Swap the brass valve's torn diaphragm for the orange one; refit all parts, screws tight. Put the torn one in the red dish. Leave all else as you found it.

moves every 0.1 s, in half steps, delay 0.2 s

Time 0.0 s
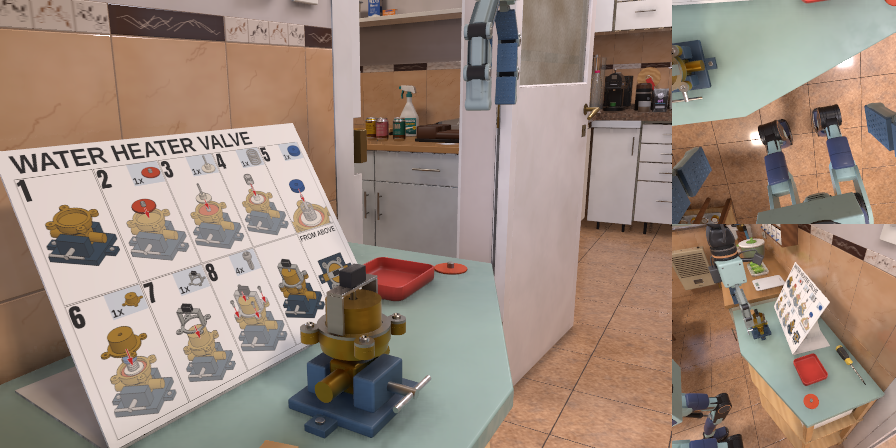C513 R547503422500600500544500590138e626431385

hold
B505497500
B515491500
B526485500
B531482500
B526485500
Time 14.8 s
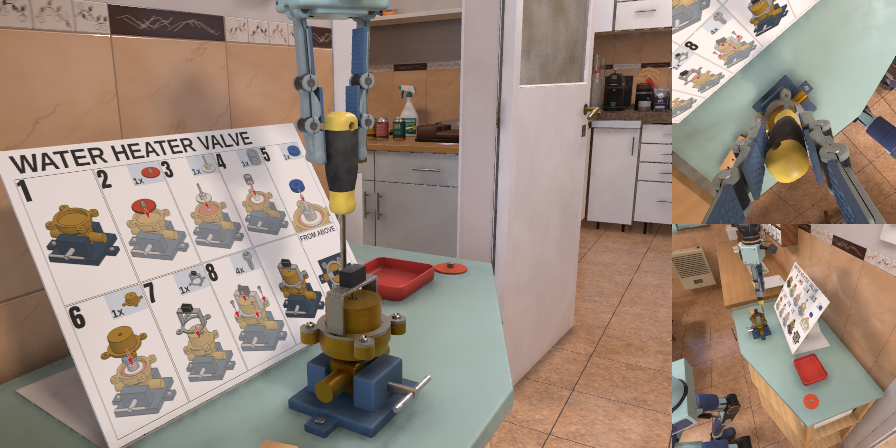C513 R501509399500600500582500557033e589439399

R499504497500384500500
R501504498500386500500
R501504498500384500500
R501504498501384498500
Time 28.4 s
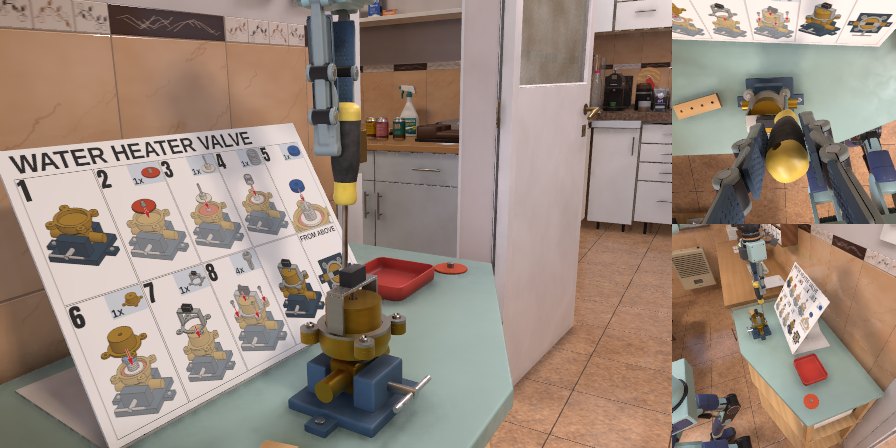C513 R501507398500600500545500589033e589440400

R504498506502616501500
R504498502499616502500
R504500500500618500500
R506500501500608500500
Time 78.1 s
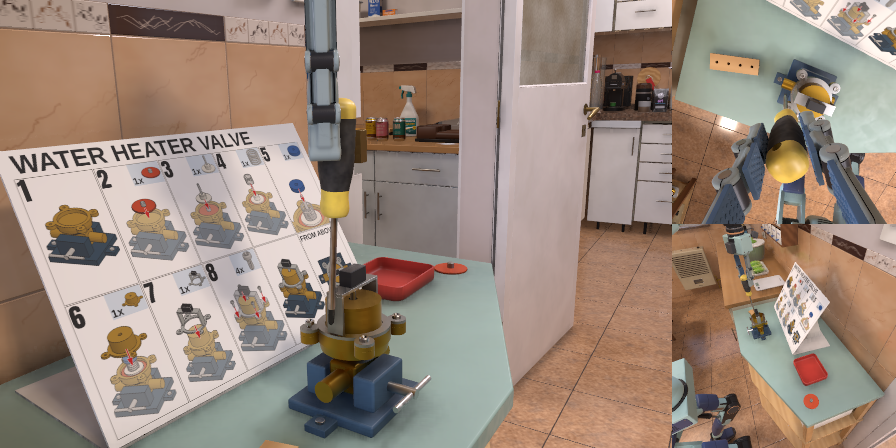C513 R500505376500600500504500600033e584442395

R519500502500612500500e518490495
R515500505500610500500
R513500506500612500500
R514502504500610500500
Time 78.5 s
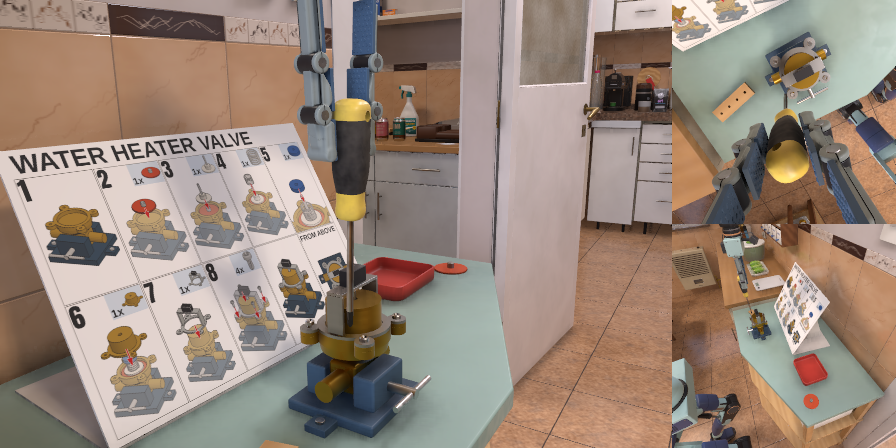C513 R503505376500600500579500561033e589439393

R514506504502612501500
R511510505502604501500
R505508504500562500500
R502502501500522500500
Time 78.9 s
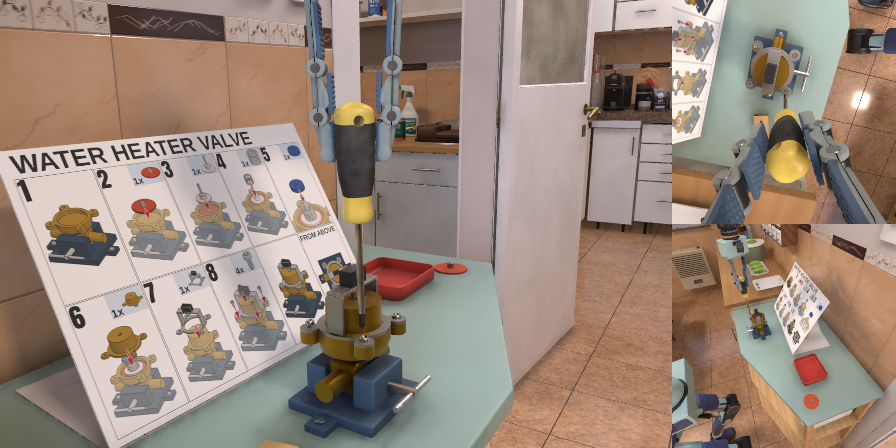C513 R506506377500600500598500482033e592437391

R500498500500504500500
hold
R500500500500506500500
R500502500500538500500
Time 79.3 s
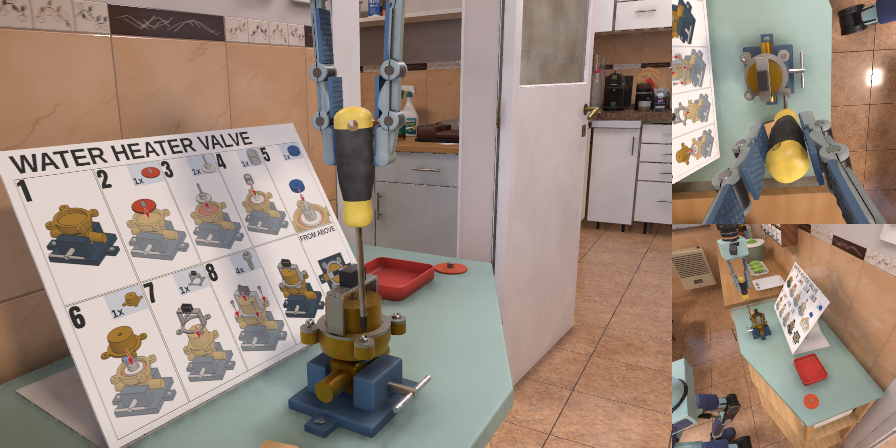C513 R507507377500600500593500463033e593437390

R501506498500566500500
R501510498
R500514500500498500500
R500508500498446499500
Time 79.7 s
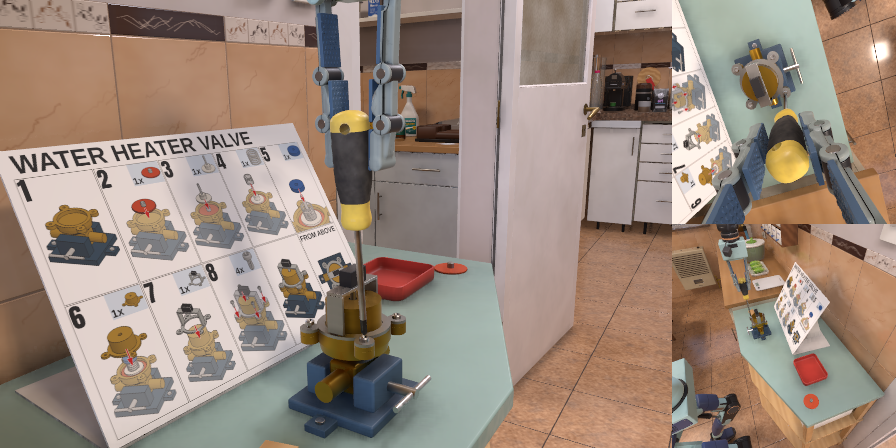C513 R507508377500600500577500437033e593437389

R498506499498406499500
R498506499498388499500
R498506499500384500500
R499506497500386500500
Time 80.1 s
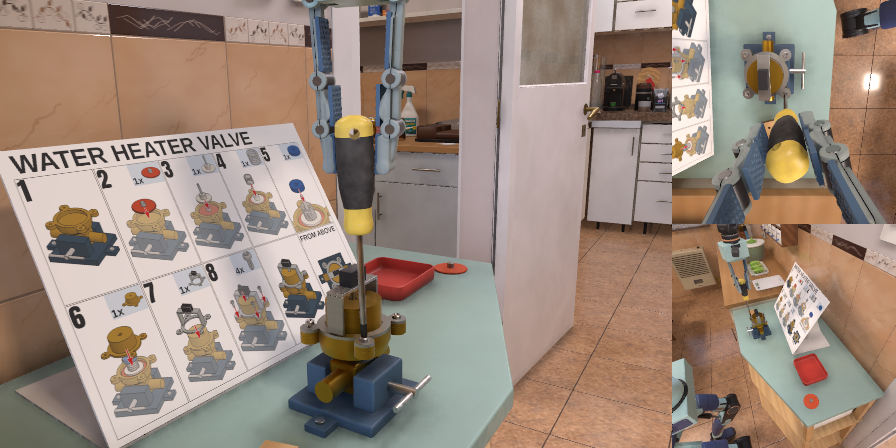C513 R507509377500600500598500480033e593437390

R498506499501386498500
R498506499499384497500
R500506500498384499500
R501504498500384500500
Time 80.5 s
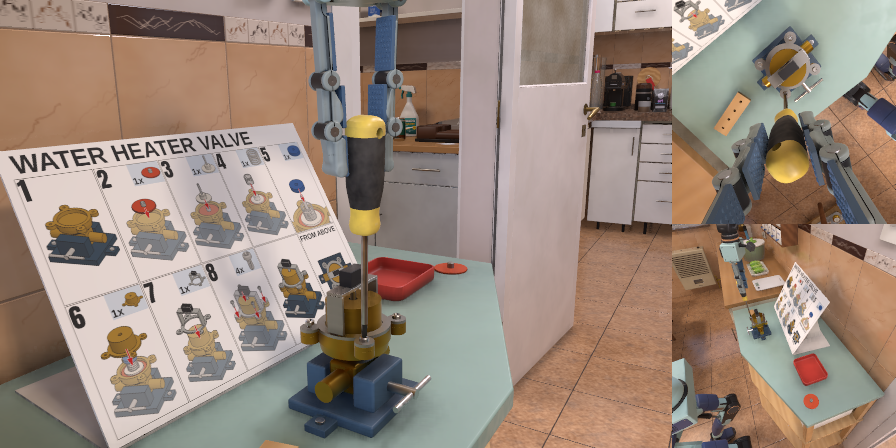C513 R506509376500600500579500561033e592437392

R501504498500386500500
R501504498501384498500
R501504498500386500500e496504520
R503504499500386500500
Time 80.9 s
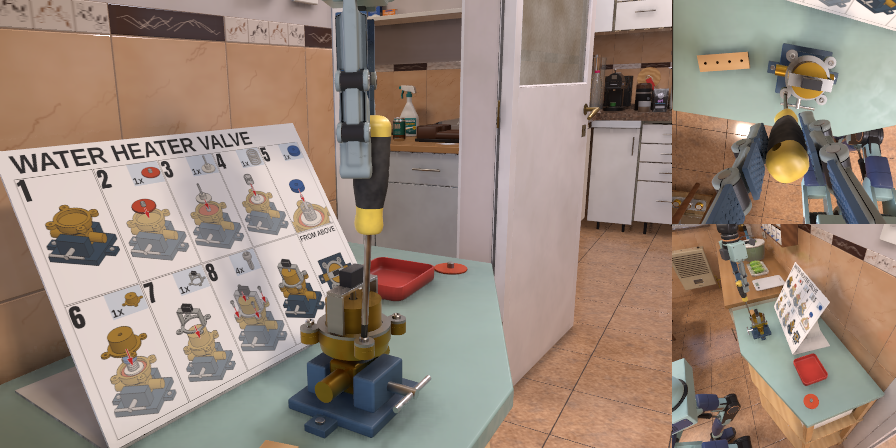C513 R507509376500600500504500600033e592438394

R502504501498384499500
R502504501498384499500
R502504501500386500500
R502504501500384500500
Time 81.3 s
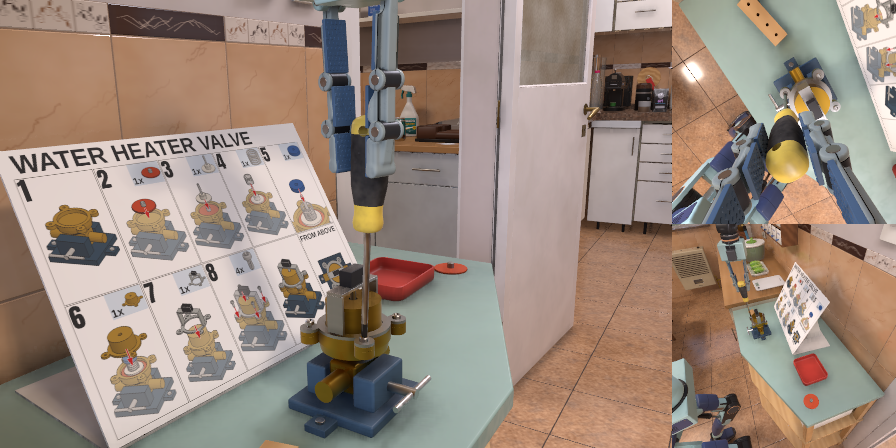C513 R507509376500600500426500568033e592438398

R501504503498386499500
R501504503498386499500
R501504503498386499500
R499504502500384500500
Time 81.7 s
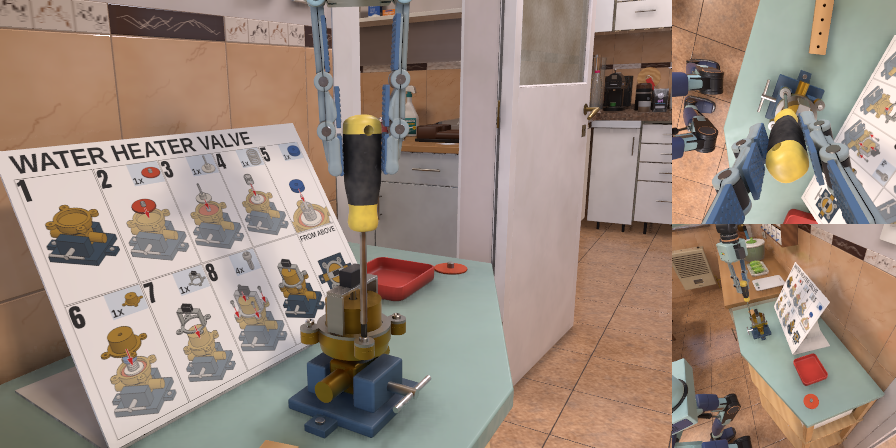C513 R507509376500600500401500488033e591439401

R499502502500396500500
R499496502498434499500
R500488500498482499500
R501488498500546500500
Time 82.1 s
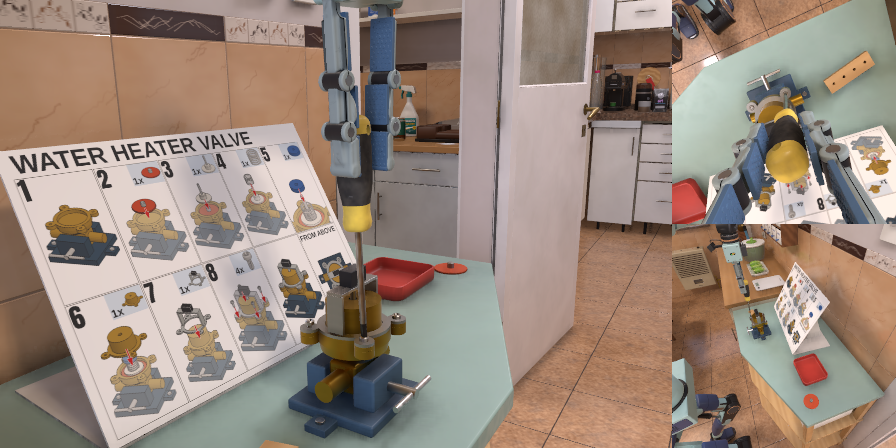C513 R507509376500600500439500421033e590440405

R501494498502594501500
R499498497502612501500
R499498497500616500500
R499498497500618500500
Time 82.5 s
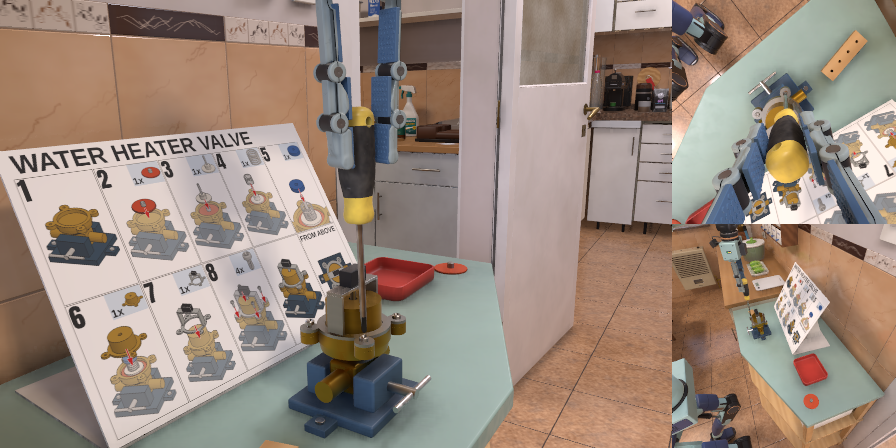C513 R507507376500600500411500453033e591439403

R499500497500618500500
R498500499503614499500
R498500499501614498500
R496500498500618500500
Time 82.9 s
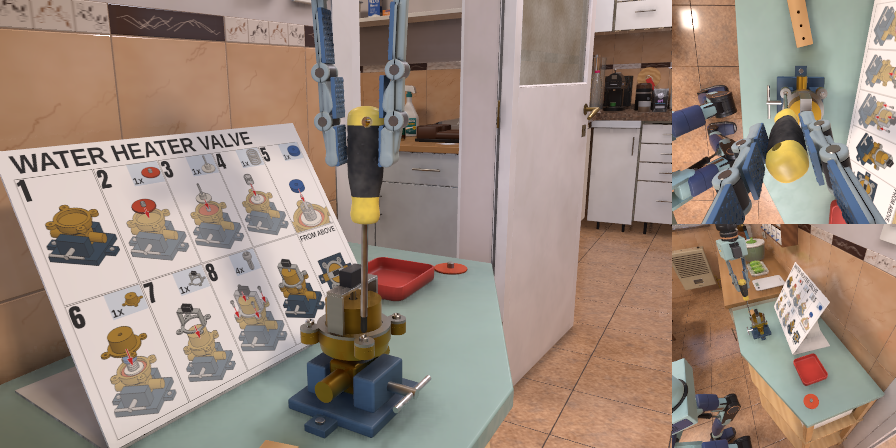C513 R507507376500600500409500541033e592438399

R497500501502618501500
R497498501502618501500
R497498501500618500500
R499500502500618500500
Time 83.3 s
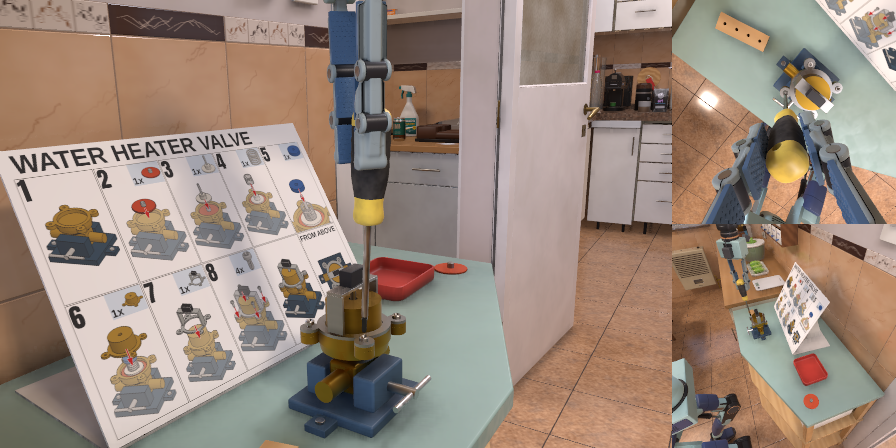C513 R507507376501600500474500597033e591438396

R499500502500618500500e502498496
R499500502502616501500
R500500504502616501500
R502500501500616500500
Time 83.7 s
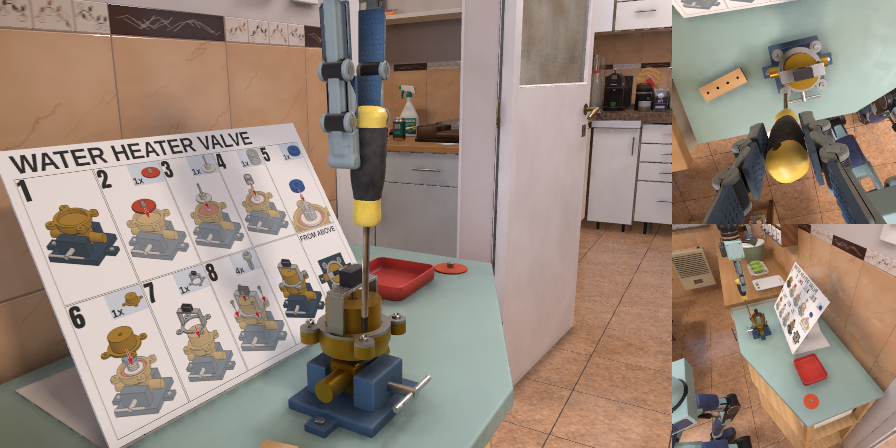C513 R506507376500600500560500580033e592438394

R501498503500616500500
R501500503500618500500
R501500503502610501500
R502498501502568501500
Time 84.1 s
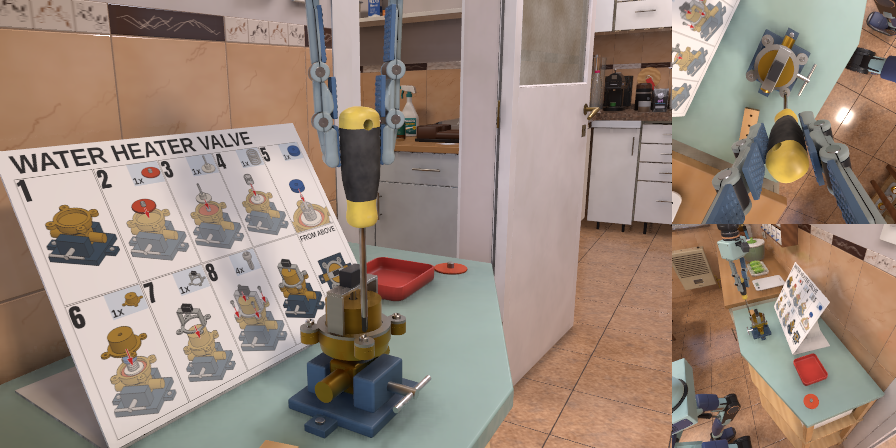C513 R506507377501600500600499504033e592437391

R501498498500522500500
R500500500
hold
R500500500500506500500
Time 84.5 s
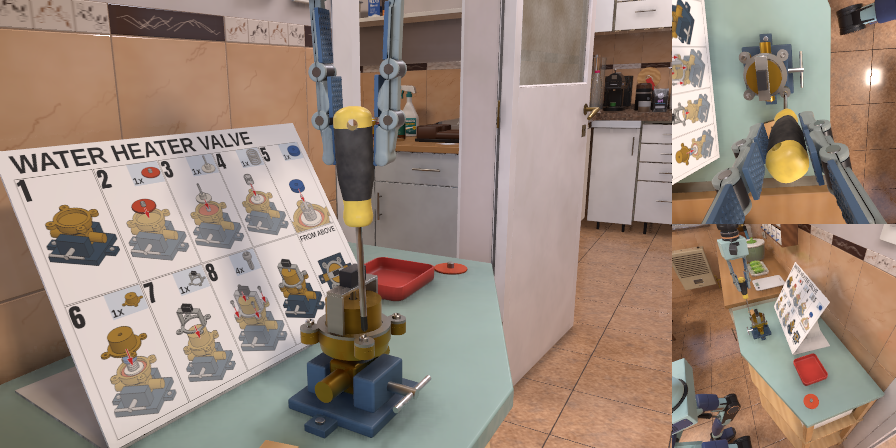C513 R507507377500600500593500463033e593437390

R502502501500538500500
R502504501500564500500
R502510501499542502500
R499514502500498500500
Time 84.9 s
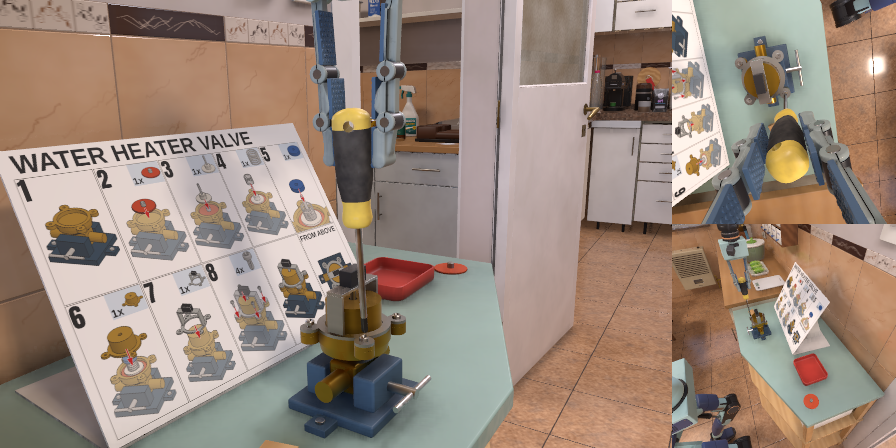C513 R507507377501600500584499445033e593437390

R498508499500446500500
R498504499500404500500
R498504499500388500500
R498504499500384500500
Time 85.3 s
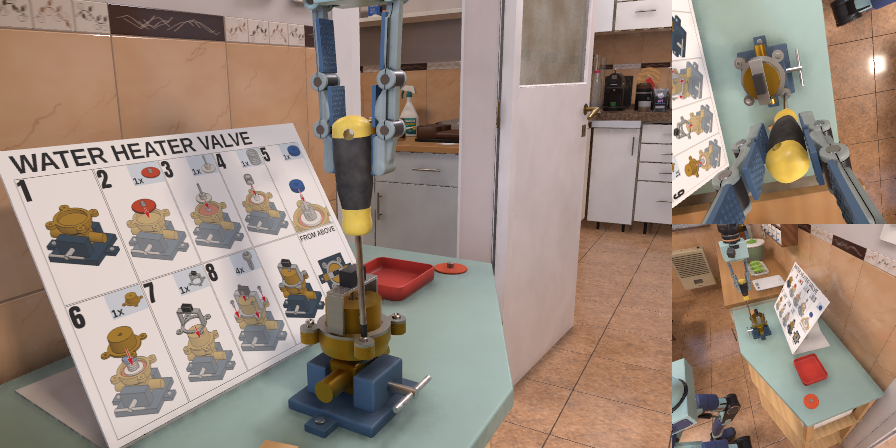C513 R507509377500600500591500459033e593437390

R498504499500384500500
R498504499500384500500
R498504499500386500500
R499504497500386500500
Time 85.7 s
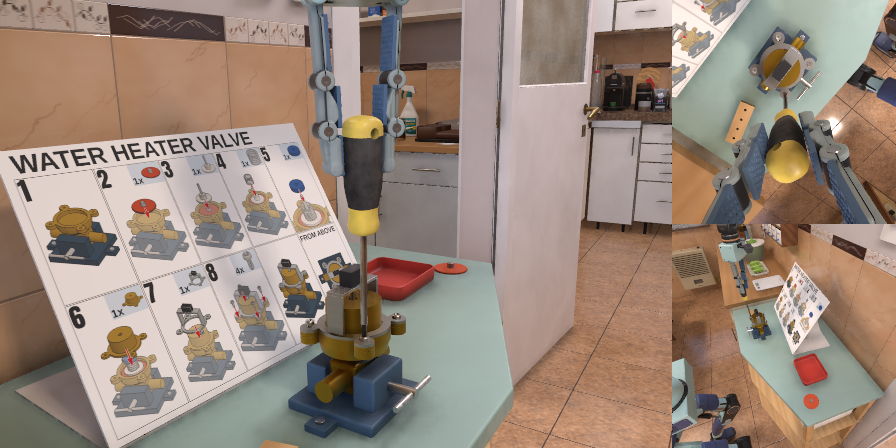C513 R506509376500600500590500544033e593437392

R499504497500384500500
R501504498500382500500
R500504500500386500500e498502519
R501504498500386500500
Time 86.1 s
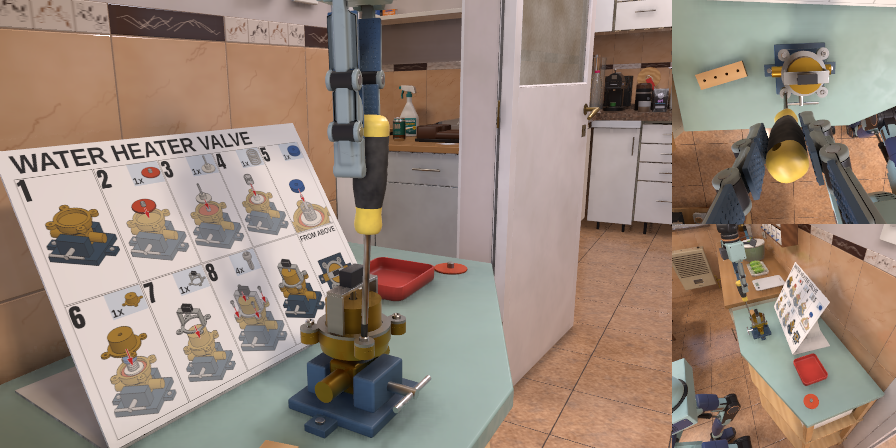C513 R506509376500600500525500597033e592438394

R502504501498386499500
R502504501498386499500
R502504501500384500500
R502504501500384500500
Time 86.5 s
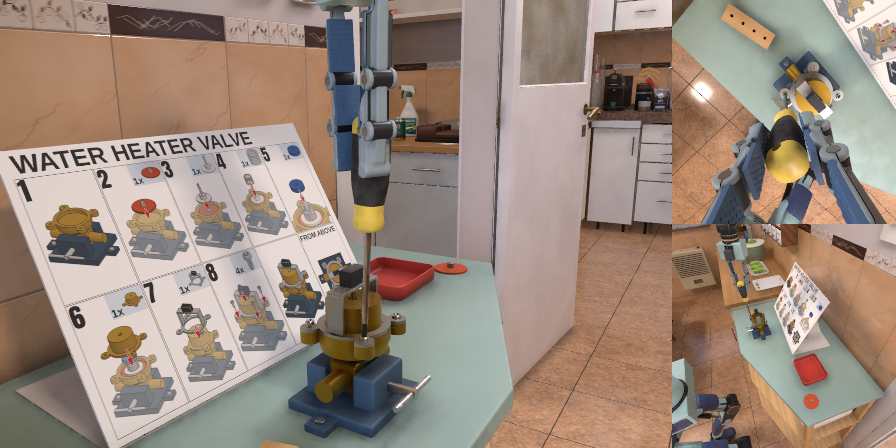C513 R507509376500600500443500582033e592438397

R502504501500382500500
R501504503500386500500
R501504503500386500500
R501504503498386499500
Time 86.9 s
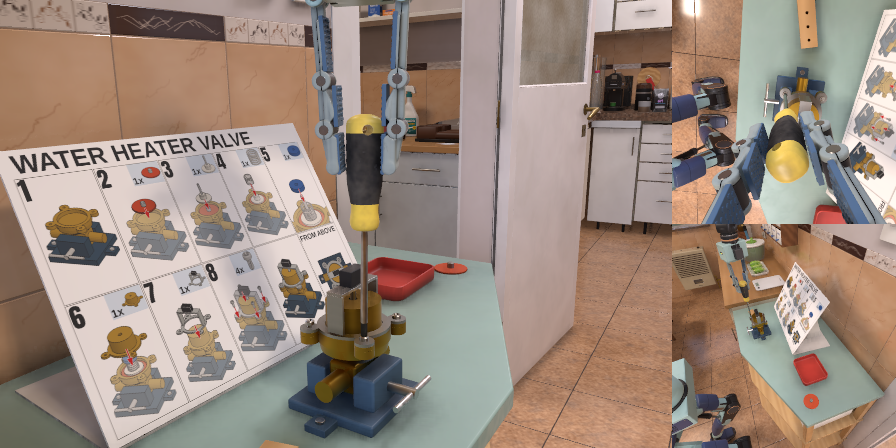C513 R507509376500600500400500508033e591438400

R500504504498386499500
R501504503500392500500e492508527
R499496502500434500500
R499488502498484499500
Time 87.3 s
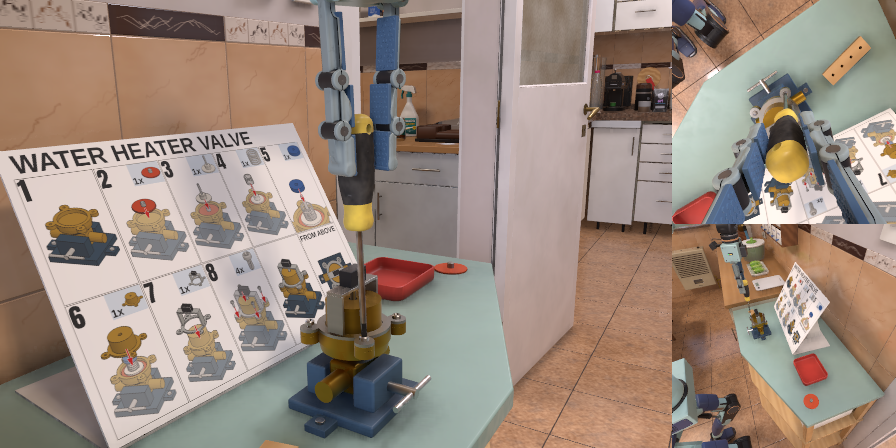C513 R507509376500600500428500431033e591439404

R500488500500544500500
R502494496502592501500
R500498496500612500500
R499500497500618500500
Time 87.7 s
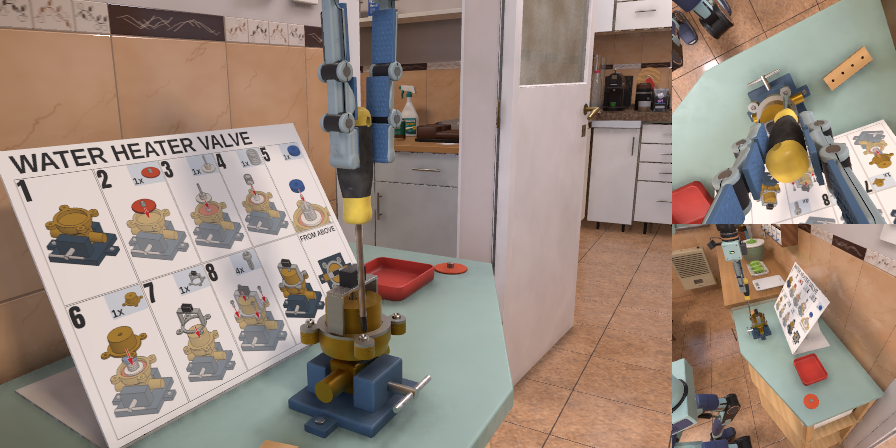C513 R507507376500600500424500435033e590440405

R498500499500618500500
R499498497500618500500
R498498499500616500500
R496500498500614500500
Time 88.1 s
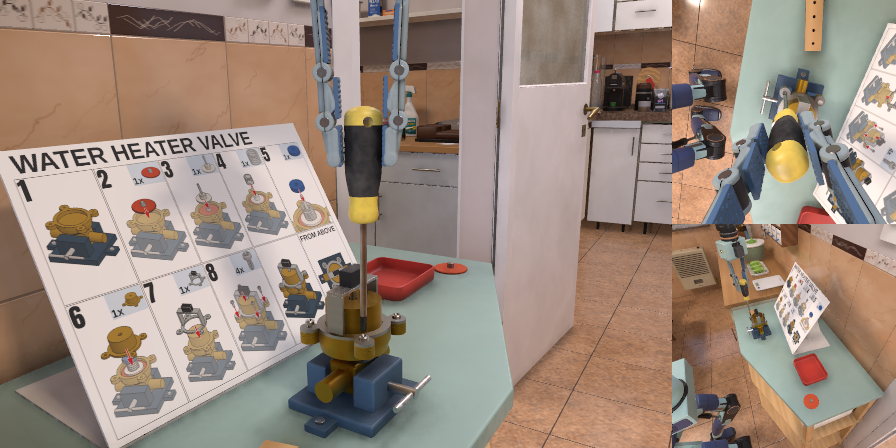C513 R507507376500600500402500519033e592438401

R496500498500616500500
R498498499500618500500
R499498502500616500500
R499500502500618500500
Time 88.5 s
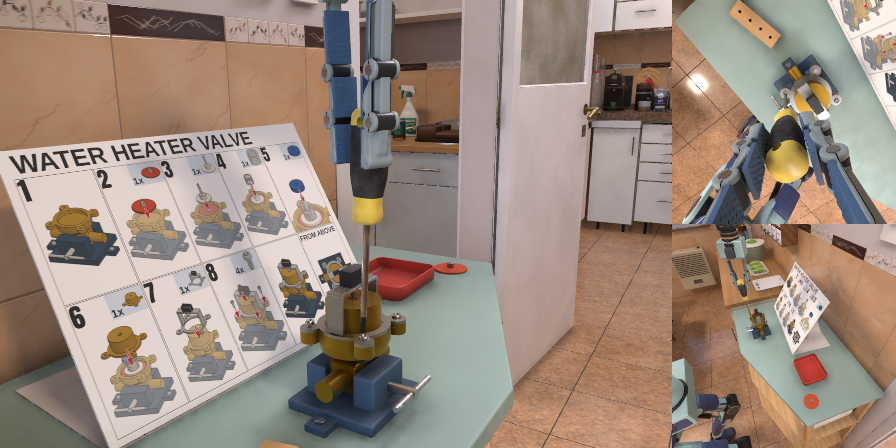C513 R507507376500600500453500588033e592438397

R497500501500618500500
R498500504501618498500
R499500502500616500500
R499500502500618500500
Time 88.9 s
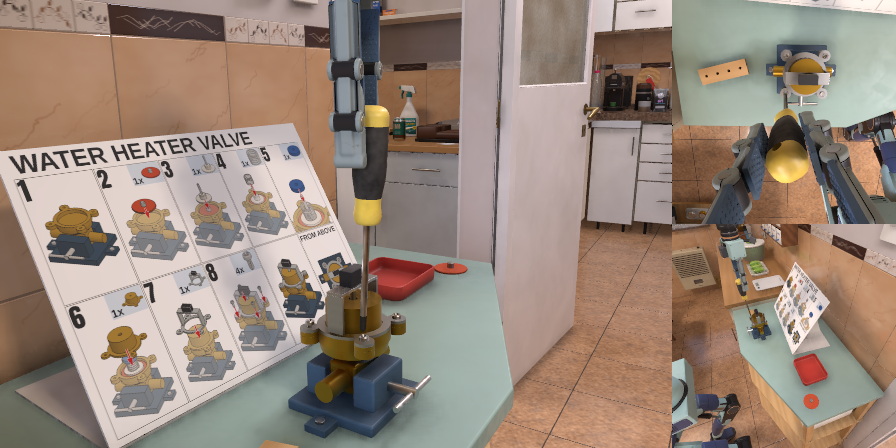C513 R506507376500600500540500592033e592437394

R501500503500616500500
R501500503500616500500
R501498503500616500500
R502498501500610500500
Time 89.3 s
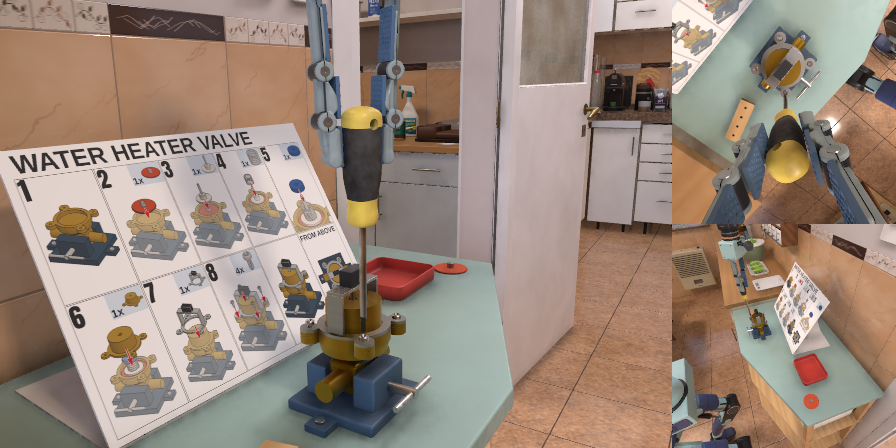C513 R506507377500600500597500526033e593437392

R502500501500570500500
hold
hold
hold
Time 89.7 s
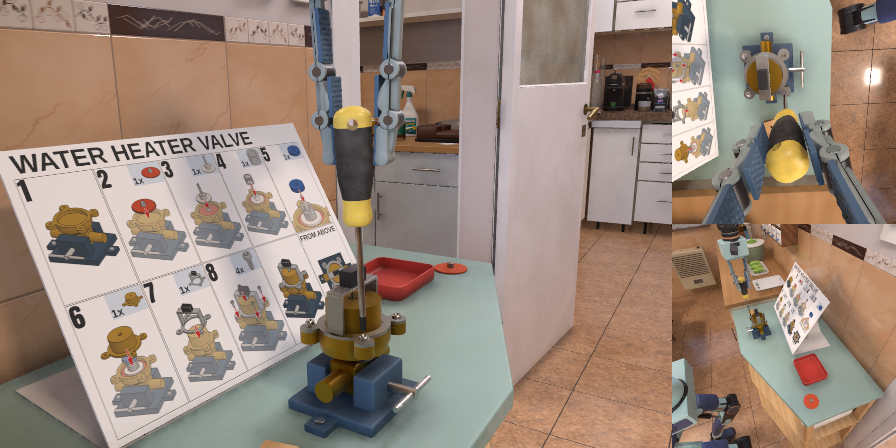C513 R507507377500600499593500463033e593437390

R503500499503538499500
R503502499503570499500
R500510500502546501500
R500514500500496500500
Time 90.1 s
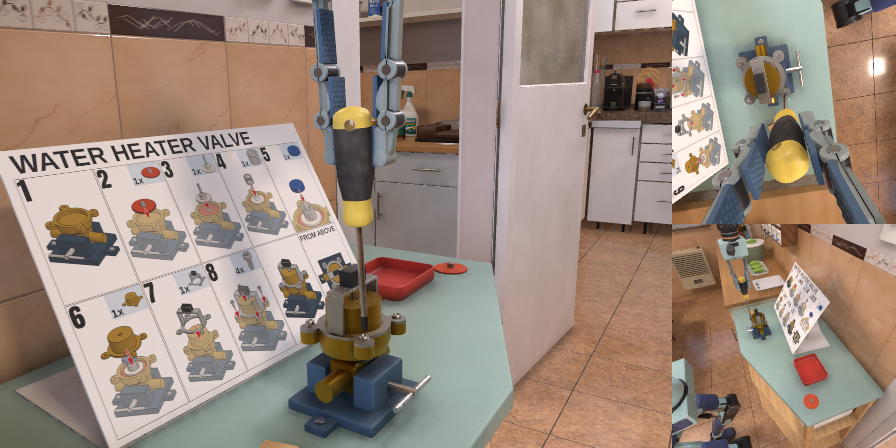C513 R507507377500600500584500446033e593437389

R500508500498446499500
R497504501501406498500
R498504499501388498500
R498504499501386498500e495504517
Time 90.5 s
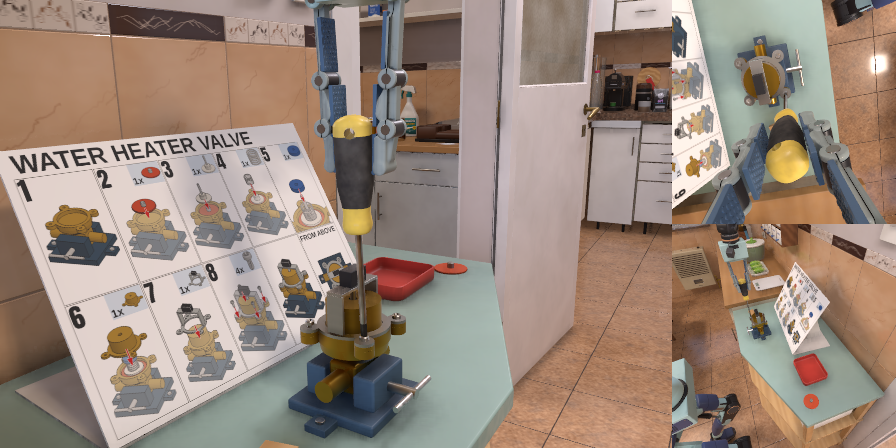C513 R507509377500600500591500460033e594437389

R498504499501386498500
R498504499499388497500
R500504500499386497500
R501504498500386500500
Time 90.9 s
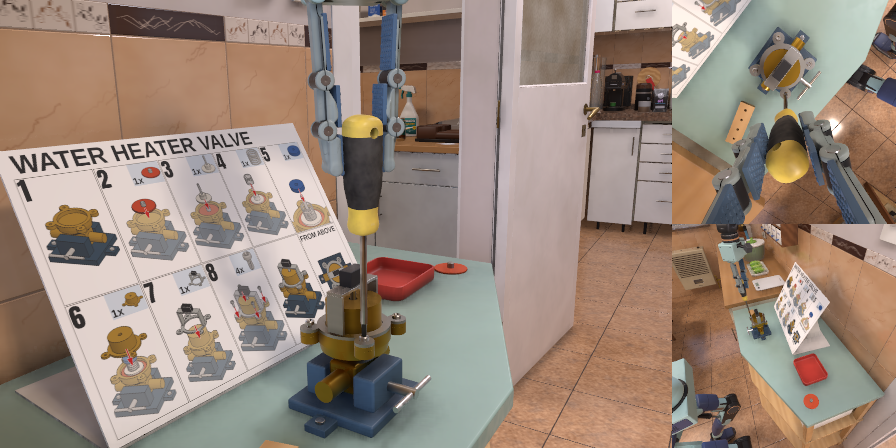C513 R506509376500600500590500544033e592437392

R501504498500386500500
R501504498501386498500
R500504500501386498500
R502504501501386498500
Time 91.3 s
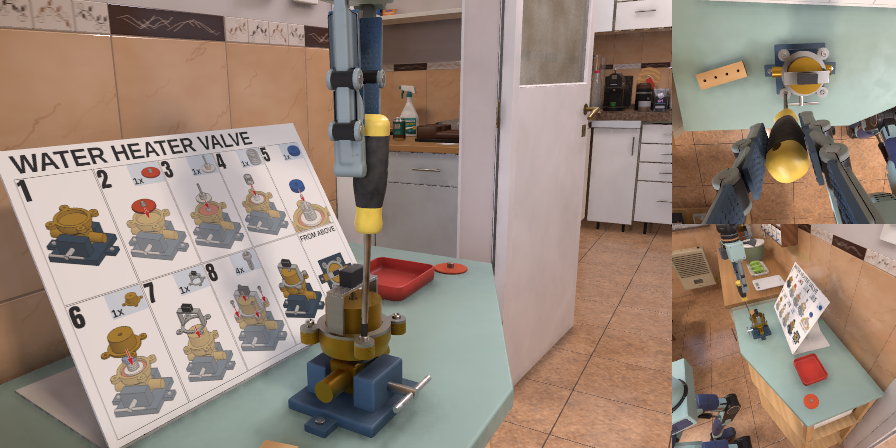C513 R507509376500600500525500597033e592438394

R502504501501386498500
R502504501501388498500
R502504501500388500500
R504504502500384500500
